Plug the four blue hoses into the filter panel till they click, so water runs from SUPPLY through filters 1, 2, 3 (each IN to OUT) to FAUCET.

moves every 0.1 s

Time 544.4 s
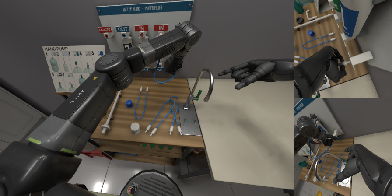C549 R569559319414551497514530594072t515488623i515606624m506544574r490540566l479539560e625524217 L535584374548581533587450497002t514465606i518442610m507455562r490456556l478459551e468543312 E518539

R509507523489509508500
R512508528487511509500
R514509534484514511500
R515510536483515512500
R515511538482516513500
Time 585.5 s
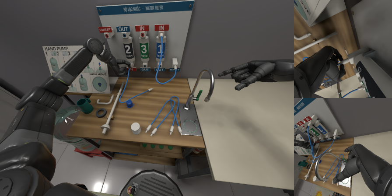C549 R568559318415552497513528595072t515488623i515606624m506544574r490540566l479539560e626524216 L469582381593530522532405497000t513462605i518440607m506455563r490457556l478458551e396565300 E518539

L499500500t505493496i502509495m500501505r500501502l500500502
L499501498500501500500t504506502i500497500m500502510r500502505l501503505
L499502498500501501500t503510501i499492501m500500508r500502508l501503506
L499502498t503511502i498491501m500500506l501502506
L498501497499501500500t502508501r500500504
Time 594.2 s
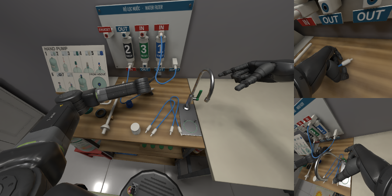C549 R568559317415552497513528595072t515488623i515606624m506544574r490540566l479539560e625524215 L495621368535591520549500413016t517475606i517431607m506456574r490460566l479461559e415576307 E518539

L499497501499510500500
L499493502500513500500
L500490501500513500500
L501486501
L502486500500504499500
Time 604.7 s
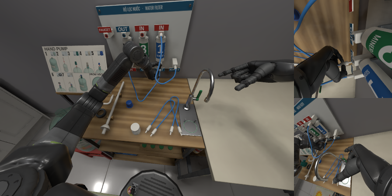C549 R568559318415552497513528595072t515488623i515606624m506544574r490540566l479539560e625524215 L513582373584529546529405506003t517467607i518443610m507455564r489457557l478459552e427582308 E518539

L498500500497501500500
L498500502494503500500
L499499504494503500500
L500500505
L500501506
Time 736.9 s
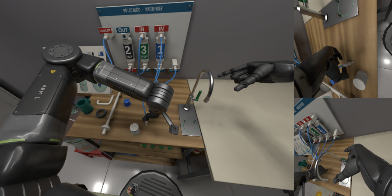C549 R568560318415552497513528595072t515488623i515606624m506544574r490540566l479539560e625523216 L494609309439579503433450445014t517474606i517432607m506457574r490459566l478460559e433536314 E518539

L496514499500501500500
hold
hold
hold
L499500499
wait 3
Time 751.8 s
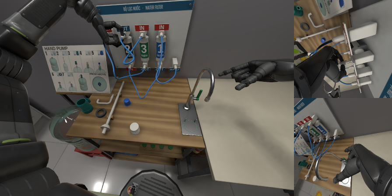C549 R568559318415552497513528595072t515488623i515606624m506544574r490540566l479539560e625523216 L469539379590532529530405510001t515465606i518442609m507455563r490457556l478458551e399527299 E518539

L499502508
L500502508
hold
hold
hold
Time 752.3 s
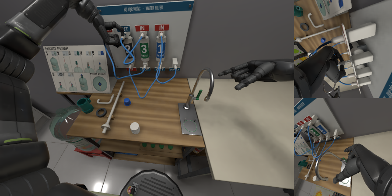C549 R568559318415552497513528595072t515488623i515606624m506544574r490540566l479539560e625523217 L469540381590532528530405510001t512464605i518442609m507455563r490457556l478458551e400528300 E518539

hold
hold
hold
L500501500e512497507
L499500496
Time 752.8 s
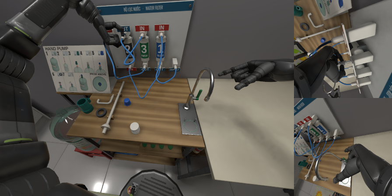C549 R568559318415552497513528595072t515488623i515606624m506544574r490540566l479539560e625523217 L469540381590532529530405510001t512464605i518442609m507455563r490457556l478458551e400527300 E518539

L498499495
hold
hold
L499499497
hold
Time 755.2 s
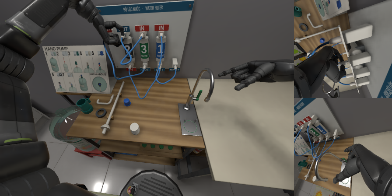C549 R568559318415552497513528595072t515488623i515606624m506544574r490540566l479539560e625523216 L468540381590532529530405510001t514465606i518442609m507455563r490457556l478458551e400527299 E518539

hold
Lt505478485
hold
hold
Lt502488494i502513493
Lt501500500i500501500
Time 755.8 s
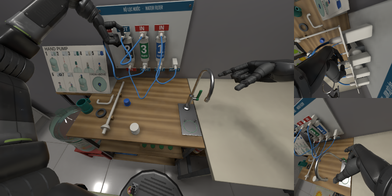C549 R568559318415552497513528595072t515488623i515606624m506544574r490540566l479539560e625523216 L468540382590532529530405510001t514465606i518442609m507455563r490457556l478458551e400527299 E518539

Lt500501500i500499500
Lt501502500i500499500
Lt501503500i500499499
Lt501503500i500498499
Lt500504500i500497499
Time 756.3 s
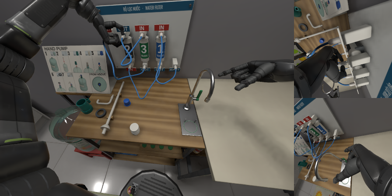C549 R568559318415552496513528595072t515488623i515606624m506544574r490540566l479539560e625523215 L468540382590532529530405510006t514468606i518439608m507455563r490457556l478458551e400527299 E518539

Lt501501500i500497500m500500501r500501501l500500501
L499500496t502500500m500501505r500502504l500501503
L499500495t503499500m500502507r500501503l501503504
L499500493m500502508r500502506l500501504
L500501488i500500499m500500506r500501504l500500502
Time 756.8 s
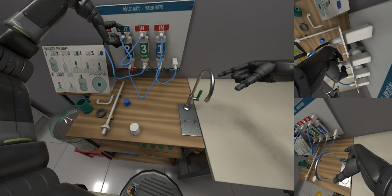C549 R568559318415552497513528595072t515488623i515606624m506544574r490540566l479539560e625523215 L468540381590532529530405510008t517469606i518436608m507457570r490459560l478461555e400527298 E518539

L499501486r500500504l501500502
L499501487m500500502r500500502l501500502
L499500491r500500502
Lr500500502l500500502
Lt501500500r500500502
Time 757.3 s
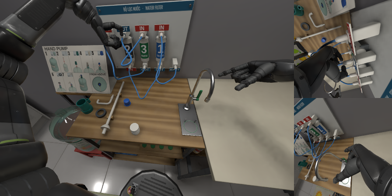C549 R568559318415552497513528595072t515488623i515606624m506544574r490540566l479539560e625523215 L468540377590532529530405510007t517469606i518436607m507457574r490459565l479460558e396528297 E518539

Ll500500502
hold
Lt500498500i500502500
Lt500495500i500505500
hold
Li501505500
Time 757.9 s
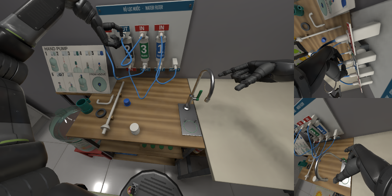C549 R568559318415552497513528595072t515488623i515606624m506544574r490540566l479539560e625523215 L468540377590532529530405510001t518465606i518441608m507457574r490459566l478460560e397528297 E518539

Lt500503500i501505500
Li500501500
Lt501493496i501507495m500500499r500500498l500500499
Lt502483491i503514490m500500497r500500497l500500497
L500500498t503478487i505519486l501500497
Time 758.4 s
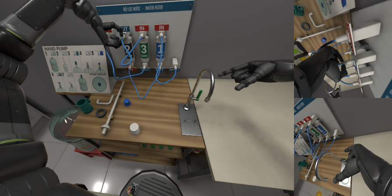C549 R568559318415552497513528595072t515488623i515606624m506544574r490540566l479539560e625523215 L468540377590532529530405510001t518466606i518442608m507457572r490459564l478460558e396528297 E518539

Li505520485m500500497r500500497
Lt503478486i505522484m500500497r500500497l501499498
Lm500500497r500500497l500500498
Lm500500497r500500497l500500498
Lm500500497r500500497l500500498
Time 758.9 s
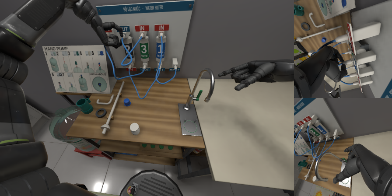C549 R568559318415552497513528595072t515488623i515606624m506544574r490540566l479539560e625523216 L468540377590532529530405510001t518465607i518443609m507457567r490459560l479460554e397528297 E518539

hold
L501501501m500500497r500499498l500499498
L501501504
L501501507501499500500
L501501510t503478485m500499499r499499499l500499499
L502500512502498499500
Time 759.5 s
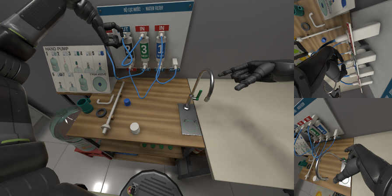C549 R568559318415552497513528595072t515488623i515606624m506544574r490540566l479539560e625523217 L468540379590532529530405510001t517465606i518442609m507456564r490458557l478459552e398528299 E518539

L502500513
L502500511m500499499r500499499
Lt506479487i506525481
L501501506
hold
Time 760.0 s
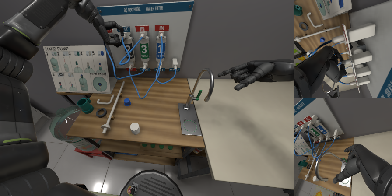C549 R568559318415552497513528595072t515488623i515606624m506544574r490540566l479539560e625523217 L469539381590531531530405510001t515463605i518441610m507455562r490457556l478458551e399528300 E518539

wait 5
L501502503500500500500t505482489i505522484m500500501
L500502500500501500500t503495498i502507493m500501505r500501502l500500502
L500503498t501512502i499489498m500503508r500502507l501503505
L500503497499502501500t501519502i498482498m499501507r500502505l501504506
L499501495t500520502i498480500m499500506l501502506
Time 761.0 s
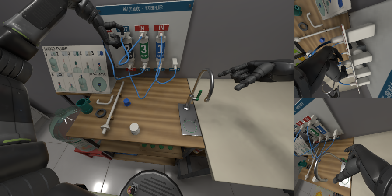C549 R568559318415552496513528595072t515488623i515606624m506544574r490540566l479539560e625523216 L468540380590532530530405510014t516474606i517431607m506457570r490459562l479461556e399528298 E518539

Lt500510500i499491500m500499504r500500502
L497497494m500500503
L497497495r500500502
L496496495i500501500r500500502
L495494493r500500502
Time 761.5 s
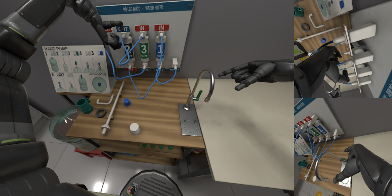C549 R568559318415552497513528595072t515488623i515606624m506544574r490540566l479539560e625523215 L467539379590532529531405510029t516484607i516423607m506457574r490460564l479461559e398527298 E518539

L494489490r500500502
L492485486e507494502
L489481481e503492498
L485479475
L481477469
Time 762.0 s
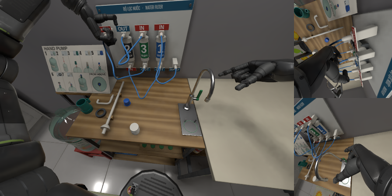C549 R568559317415552497513528595072t515488623i515606624m506544574r490540566l479539560e625523215 L463531372590532529531405510029t516484607i516423607m506457574r490460566l479461559e394524293 E518539

L478476464
L476478460
L476479458500500500500
L476481458
L478484460e489500488
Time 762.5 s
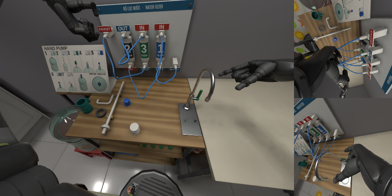C549 R568559317415552497513528595072t515488623i515606624m506544574r490540566l479539560e625523215 L452521355590532530530405510029t516484607i516423607m506457574r490460566l479461559e384526284 E518539

L481488464
L484490469
L489494478
L493497486
hold
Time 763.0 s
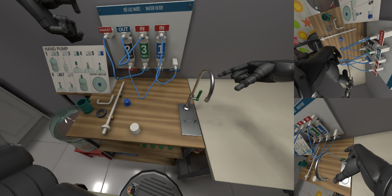C549 R568559318415552497513528595072t515488623i515606624m506544574r490540566l479539560e625523216 L446517343590532529530405510029t516484607i516423607m506457574r490460566l479461559e378528278 E518539

L499500496
hold
hold
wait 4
L501500499
hold
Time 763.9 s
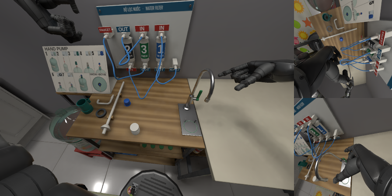C549 R568559318415552497513528595072t515488623i515606624m506544574r490540566l479539560e625523216 L446517343590532529531405510029t516484607i516423607m506457574r490460566l479461559e378528278 E518539

L502500498
hold
hold
hold
hold
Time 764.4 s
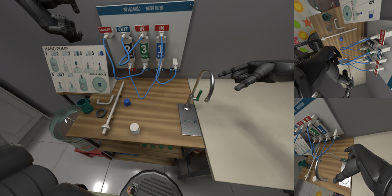C549 R568559318415552497513528595072t515488623i515606624m506544574r490540566l479539560e625523216 L446517342590532529531405510029t516484607i516423607m506457574r490460566l479461559e378528278 E518539

hold
hold
hold
hold
hold
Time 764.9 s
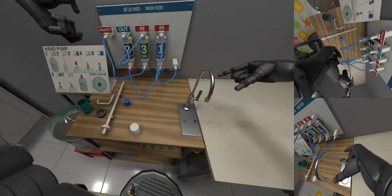C549 R568559318415552497513528595072t515488623i515606624m506544574r490540566l479539560e625523216 L446517342590532529531405510029t516484607i516423607m506457574r490460566l479461559e378528278 E518539

done
